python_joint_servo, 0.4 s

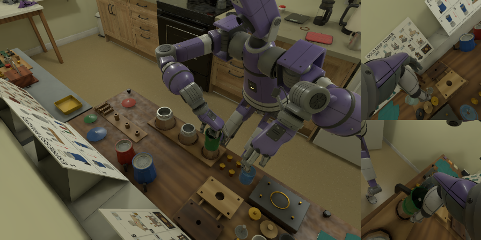R joints 110 20 -90 101 107 -60 -41, 384 91 137, 0 -1 -100, -43 90 -1, 83, tips 15 -2 124, 24 96 125, 6 96 125, -10 40 66. L joints 91 81 -36 120 78 -85 35, 460 340 303, 0 -1 -100, -100 0 0, 75, tips 15 -2 124, 24 -92 126, 6 -91 125, -10 -41 66. Torso joints 415. Base. Camera 865 512 832, -42 -58 -70, -81 59 0
right.servo_j([1.926, 0.356, -1.564, 1.767, 1.859, -1.051, -0.719])
right.gripper.move(0.083)
right.move_thumb(0.015, -0.002, 0.124)
right.move_index(0.024, 0.096, 0.125)
right.move_middle(0.006, 0.096, 0.125)
right.move_ring(-0.010, 0.040, 0.066)
left.servo_j([1.587, 1.413, -0.637, 2.092, 1.368, -1.492, 0.615])
left.gripper.move(0.075)
left.move_thumb(0.015, -0.002, 0.124)
left.move_index(0.024, -0.092, 0.126)
left.move_middle(0.006, -0.091, 0.125)
left.move_ring(-0.010, -0.041, 0.066)
torso.move(0.415)
base.move(0.000, 0.000, 0.000)

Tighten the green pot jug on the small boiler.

right.servo_j([1.924, 0.356, -1.565, 1.767, 1.857, -1.050, -0.721])
right.gripper.move(0.081)
right.move_thumb(0.015, 0.000, 0.124)
right.move_index(0.024, 0.093, 0.125)
right.move_middle(0.006, 0.093, 0.125)
left.gripper.move(0.074)
left.move_thumb(0.015, -0.001, 0.124)
left.move_index(0.024, -0.091, 0.126)
left.move_ring(-0.010, -0.041, 0.065)
